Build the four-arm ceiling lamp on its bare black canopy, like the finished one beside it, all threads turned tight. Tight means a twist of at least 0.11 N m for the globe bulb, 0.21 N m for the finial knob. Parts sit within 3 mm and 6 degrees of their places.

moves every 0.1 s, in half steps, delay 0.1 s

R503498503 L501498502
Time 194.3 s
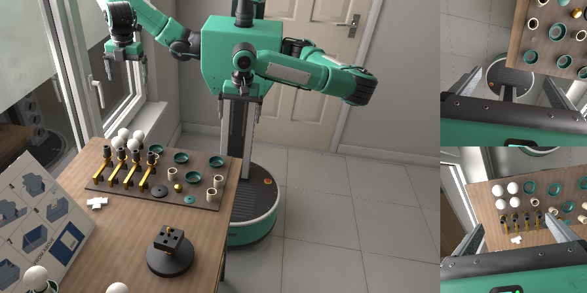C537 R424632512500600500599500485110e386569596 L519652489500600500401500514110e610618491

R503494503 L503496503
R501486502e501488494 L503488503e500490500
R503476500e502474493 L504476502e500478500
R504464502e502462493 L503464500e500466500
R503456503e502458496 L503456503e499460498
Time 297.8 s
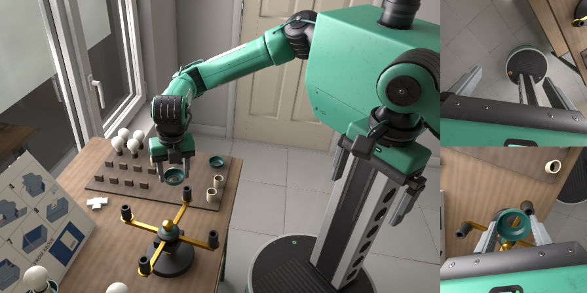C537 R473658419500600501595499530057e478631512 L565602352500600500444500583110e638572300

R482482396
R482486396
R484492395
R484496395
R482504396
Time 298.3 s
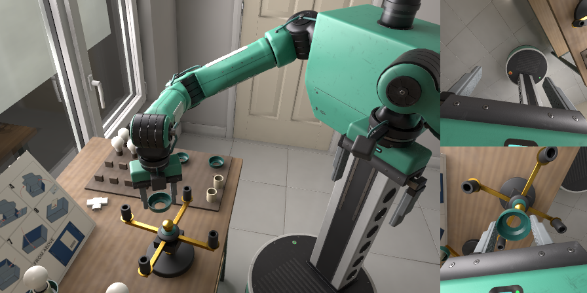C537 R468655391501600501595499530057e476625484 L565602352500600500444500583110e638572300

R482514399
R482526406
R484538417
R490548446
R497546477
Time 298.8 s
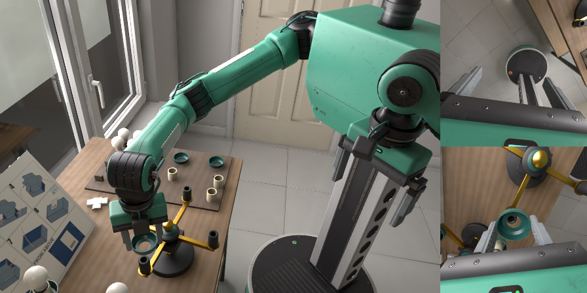C537 R464661365501600501595499530057e483618458 L565603351500600500444500583110e638572300

R499532498
hold
hold
hold
hold
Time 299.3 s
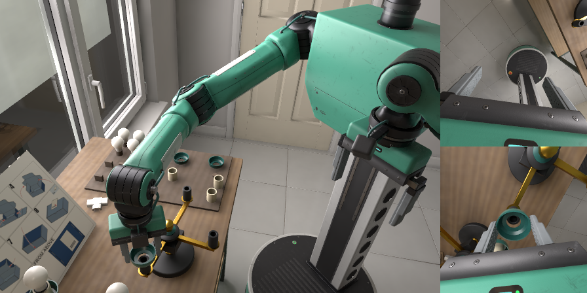C537 R464666364500600500595500530057e486620455 L565602352500600500444500583110e638572300

hold
hold
R499498506
hold
hold
hold
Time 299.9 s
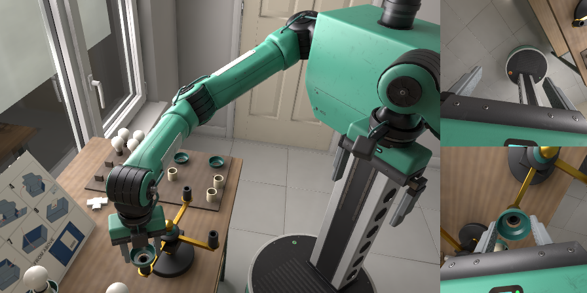C537 R463666364500600500595499530057e486620455 L565602352500600500444500583110e638572300

R503498503
R502502506
R502508506
R501514504
R500522503
R501532504
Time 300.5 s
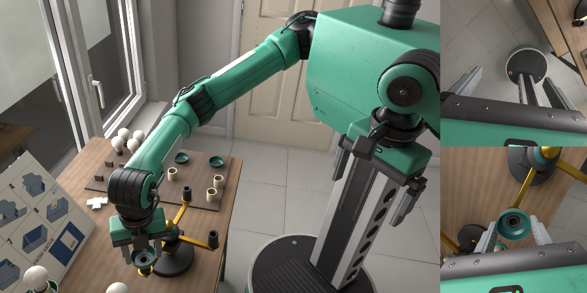C537 R463669364500600500595500530057e486621455 L565602352500600500444500583110e638572300

R503536503
R503534503
R501524504
R501514504
hold
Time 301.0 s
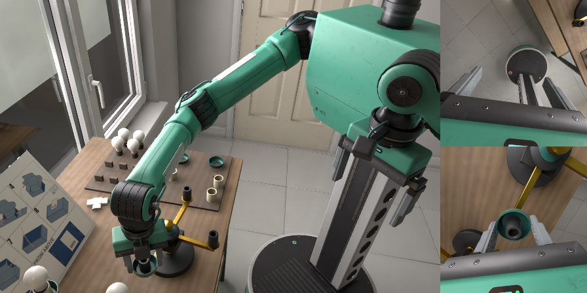C537 R464677364500600500595499530057e488624455 L565602352500600500444500583110e638572300

hold
hold
R501498504500500500511
hold
hold
hold
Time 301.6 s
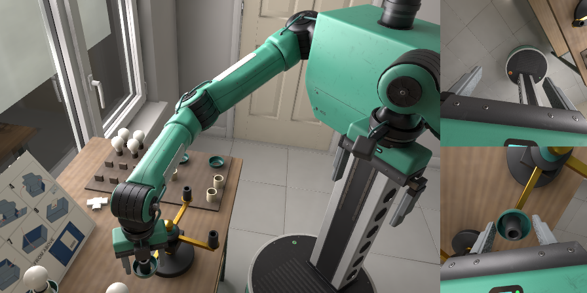C537 R464678364500600500595499530068e488624455 L565602352500600500444500583110e638572300

R502484506
R503458513
R509440534
R521440563
R528452591
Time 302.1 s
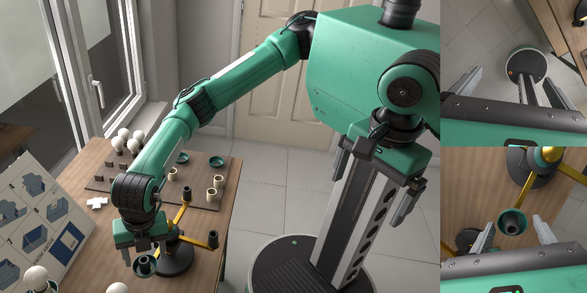C537 R464671367500600500595500530068e485623459 L565603351500600500444500583110e638572300

R532466606
R533480610502498499504
R534490611
R534496611
R534500611
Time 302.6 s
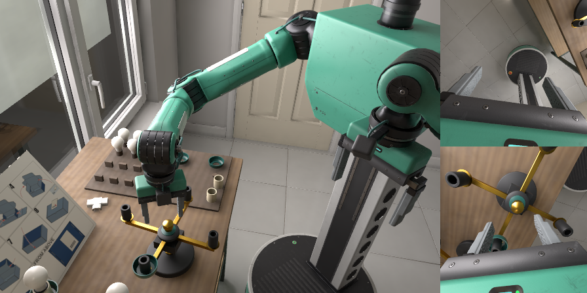C537 R472663393499600500595501531072e478628485 L565602352500600500444500583110e638572300

R533504613
R533508613
R536512613
R534514611
R533516610
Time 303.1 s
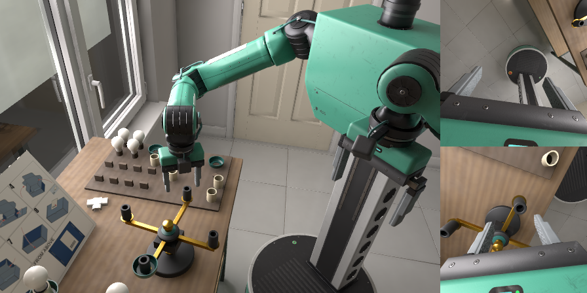C537 R481665422500600500595500531072e478632513 L565602352500600500444500583110e638572300

R533518610
R533522610500498500500
R533524610
R533526607
R532528606
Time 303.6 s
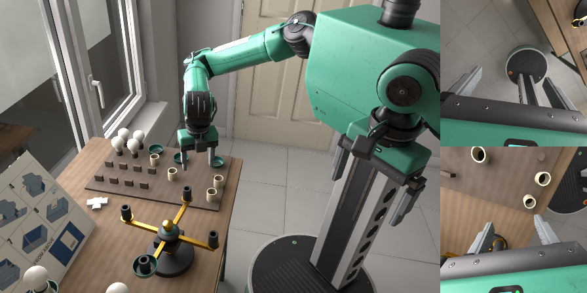C537 R489670450499600500595501532072e485628543 L565602352500600500444500583110e638572300

R532530606
R534534604
R532538603
R530544600
R528552591
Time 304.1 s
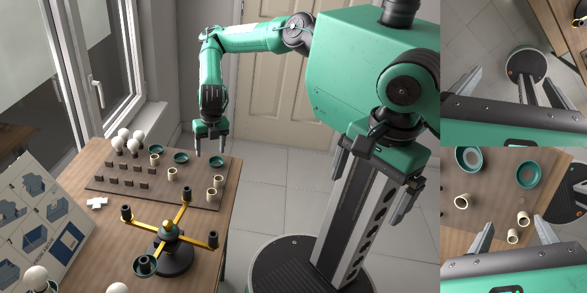C537 R497680478500600500595500532072e497613571 L565602352500600500444500583110e638572300

R525560578
R517564556500498500500
R508562529
R505546509
R503520500
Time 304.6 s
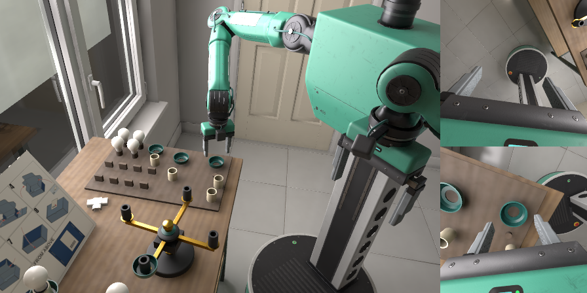C537 R502696495500600500595500532072e504602580 L565602352500600500444500583110e638572300

hold
hold
hold
hold
hold
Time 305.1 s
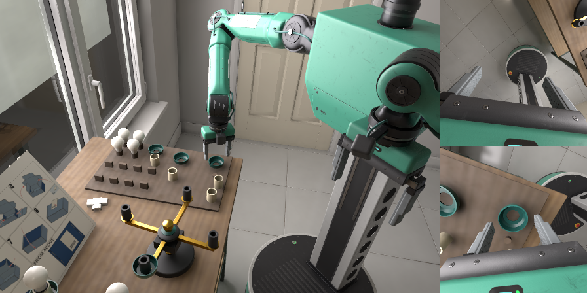C537 R502698495500600500595500532072e504604580 L565602352500600500444500583110e638572300

R502500499
hold
hold
hold
R502510499
R500524497
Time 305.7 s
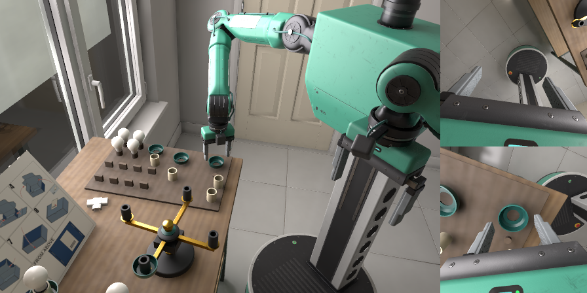C537 R502699495500600500595500532072e504604580 L565602352500600500444500583110e638572300

R502530499
R501528502
R501520502
R503510500
hold
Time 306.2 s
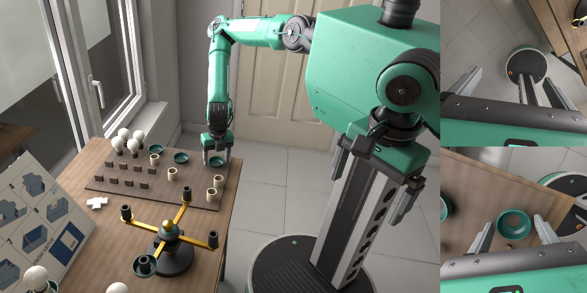C537 R502706494500600500595500532072e504609578 L565602352500600500444500583110e638572300

hold
R500498500501500502482
hold
R503498500500500500500
hold
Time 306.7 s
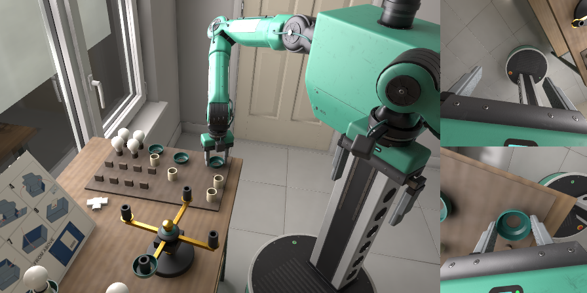C537 R502706494499600500595500532058e504610578 L565602352500600500444500583110e638572300

R502494499
R502476490500500500494
R502454477500498500500
R501440450500496500500
R502438423500494500500
R502442408500492500500e466564440
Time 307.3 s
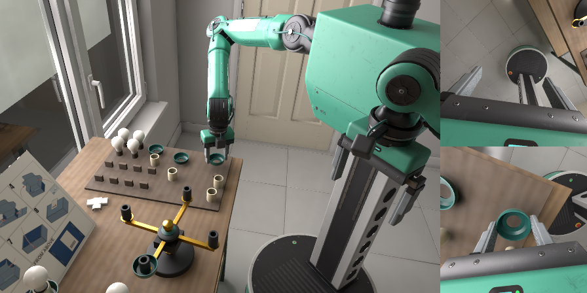C537 R502698489500600500594500534058e503611577 L565602352500600500444500583110e638572300

R502448405500490500500
R503452402500490500500
R504456401500490500500
R503458399500490500500
R503460399500492500500
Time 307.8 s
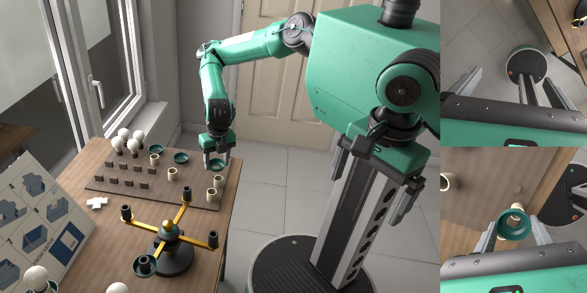C537 R502684464500600501591500542058e494628557 L565602352500600500444500583110e638572300

R503462399498492501500e464538387
R503464399498490501500
R503464399500490500500
R502464398499490498500
R502466398497490500500
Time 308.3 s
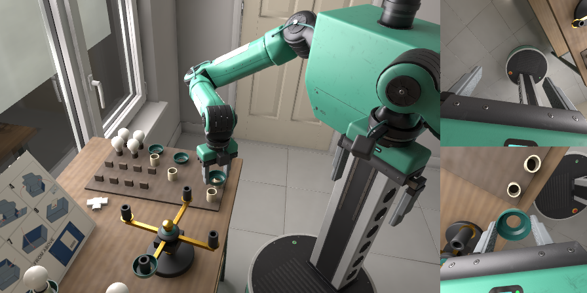C537 R502674437500600501587500550058e485639527 L565602352500600500444500583110e638572300

R502468398498490501500
R502470398498490501500
R503472397498490501500
R502474398498490501500e495478393
R502478398498490501500e487454399
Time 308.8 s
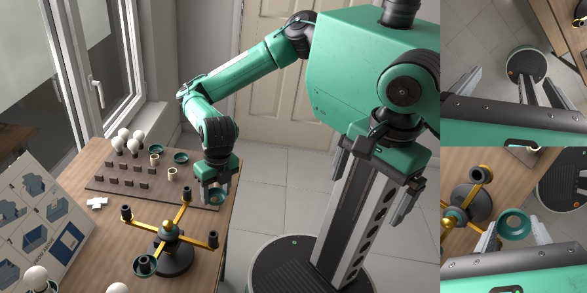C537 R503666409500600500582500558058e482639497 L565602352500600500444500583110e638572300

R501484403499490498500e492454408
R502492413499492498500
R502508442498494501500
R500518472
R499516493
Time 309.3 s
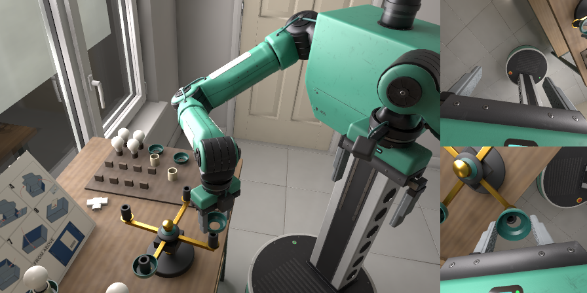C537 R503664385500600501577500564058e482631474 L565603351500600500444500583110e638572300

hold
hold
hold
hold
hold
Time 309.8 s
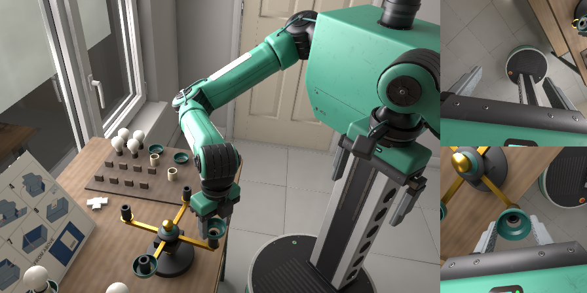C537 R503666384499600500577501564058e483632474 L565602352500600500444500583110e638572300

R501498504
hold
R499498506
hold
hold
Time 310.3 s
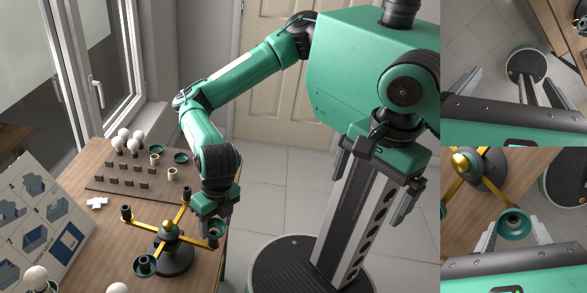C537 R503666384499600500577501564058e483632474 L565602352500600500444500583110e638572300

hold
R500504503
R498510504
R498514504
R500516503
R501522502
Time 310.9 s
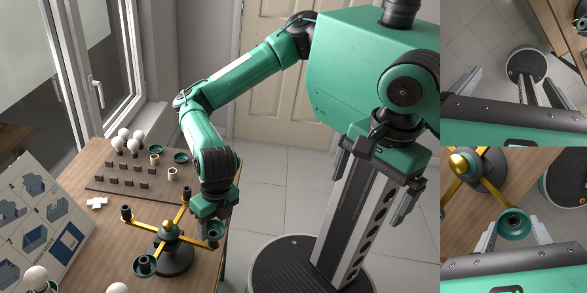C537 R502668385499600500577500564058e483632474 L565602352500600500444500583110e638572300

R501530502
R500534503
R501534504
R501526504
R501514504
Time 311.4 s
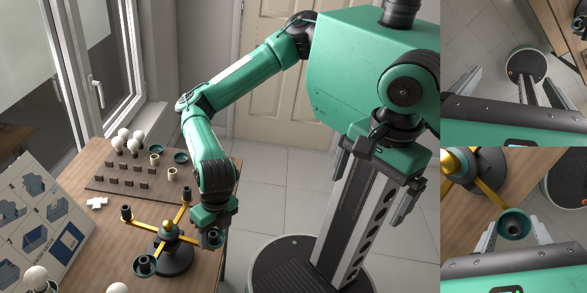C537 R502677384499600500577501564058e485636476 L565602352500600500444500583110e638572300

R500504503
R501500502
hold
hold
R500500503500500500510
hold
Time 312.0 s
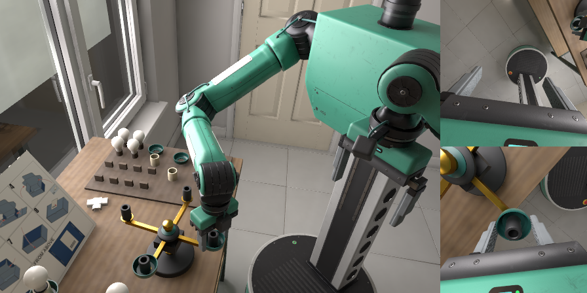C537 R502678384499600500577501564061e485636476 L565602352500600500444500583110e638572300

hold
hold
R501492504
R499470508
R497448518
R489438543
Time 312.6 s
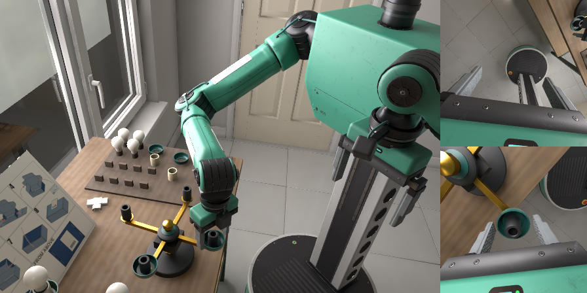C537 R502675385499600500577501564068e484636476 L565602352500600500444500583110e638572300

R480440570
R472454592
R471468601500500497504
R471482607
R471490607
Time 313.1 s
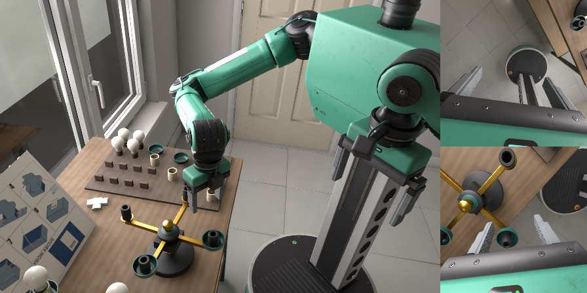C537 R496663406500600500577501564072e478631492 L565602352500600500444500583110e638572300

R471498607
R468502606
R469506608
R471510607
R470514605501502502500
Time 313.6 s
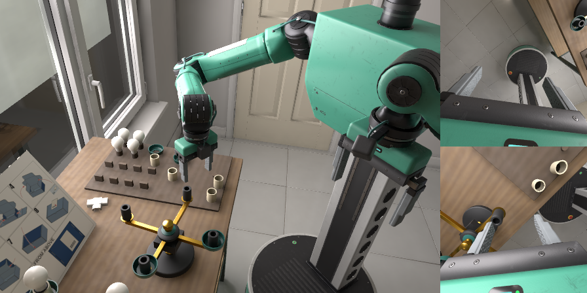C537 R488663434500600500577500564072e478628522 L565602352500600500444500583110e638572300

R470518605
R471520604
R471524604
R471526601
R471530601
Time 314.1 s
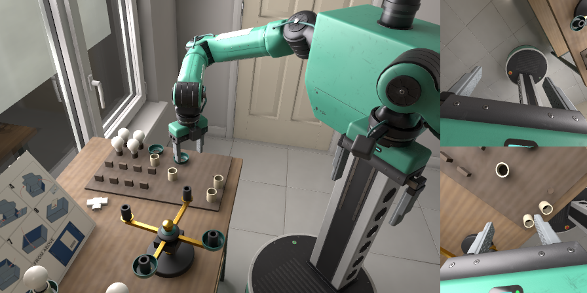C537 R479669461500600500577500563072e485619552 L565602352500600500444500583110e638572300

R472536598
R473542597
R473548594
R474554588
R478566577
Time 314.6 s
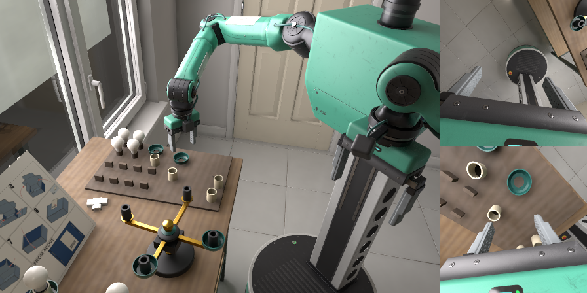C537 R472681486500600500577500563072e496605572 L565602352500600500444500583110e638572300

R483574565
R490572542
R498558520
R501532504
R503510500
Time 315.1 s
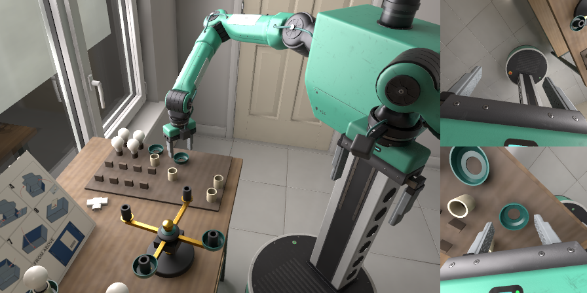C537 R468699498500600500577500563072e500603577 L565602352500600500444500583110e638572300

hold
hold
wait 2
R502496499
R502496496
Re493496495
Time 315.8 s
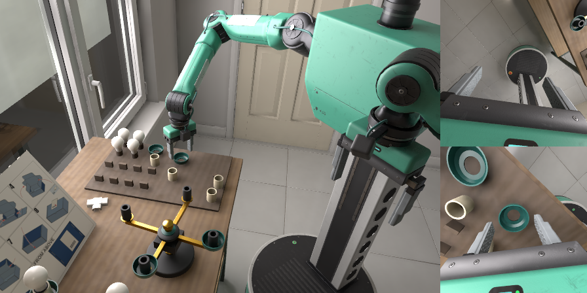C537 R468699498500600500578500563072e500604576 L565602352500600500444500583110e638572300

hold
R501498502
hold
R503504503
R502516506
